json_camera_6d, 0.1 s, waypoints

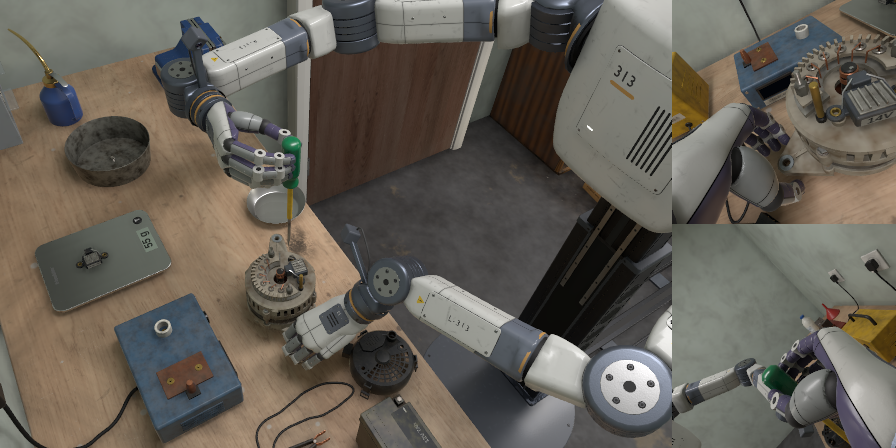R -64 -101 782, 97 24 -6, -22 70 -68, 19, tips 17 33 123, 20 68 125, 4 66 124, -13 65 122, -28 64 109. L -44 189 963, -20 42 88, 86 -36 37, 44, tips 15 -17 124, 21 -76 125, 4 -76 125, -12 -76 122, -28 -79 109. Base. Camera 914, 6 -64 -77
{"right": {"position": [-0.064, -0.101, 0.782], "rotation": [0.122, -0.676, -0.727, -0.219, 0.696, -0.684], "gripper": 0.019, "thumb": [0.017, 0.033, 0.123], "index": [0.020, 0.068, 0.125], "middle": [0.004, 0.066, 0.124], "ring": [-0.013, 0.065, 0.122], "little": [-0.028, 0.064, 0.109]}, "left": {"position": [-0.044, 0.189, 0.963], "rotation": [-0.476, -0.831, 0.288, 0.856, -0.363, 0.368], "gripper": 0.044, "thumb": [0.015, -0.017, 0.124], "index": [0.021, -0.076, 0.125], "middle": [0.004, -0.076, 0.125], "ring": [-0.012, -0.076, 0.122], "little": [-0.028, -0.079, 0.109]}, "base": [0.000, 0.000, 0.000]}

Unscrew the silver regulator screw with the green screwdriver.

{"right": {"position": [-0.062, -0.102, 0.782], "rotation": [0.140, -0.650, -0.747, -0.611, 0.537, -0.581], "gripper": 0.005, "thumb": [0.017, 0.058, 0.112], "index": [0.020, 0.054, 0.121], "middle": [0.005, 0.057, 0.121], "ring": [-0.012, 0.060, 0.122], "little": [-0.028, 0.064, 0.109]}, "left": {"position": [-0.044, 0.189, 0.962], "rotation": [-0.474, -0.828, 0.298, 0.858, -0.358, 0.368], "gripper": 0.044, "thumb": [0.015, -0.017, 0.124], "index": [0.021, -0.076, 0.126], "middle": [0.004, -0.077, 0.125], "ring": [-0.012, -0.077, 0.122], "little": [-0.028, -0.078, 0.109]}, "base": [0.000, 0.000, 0.000]}
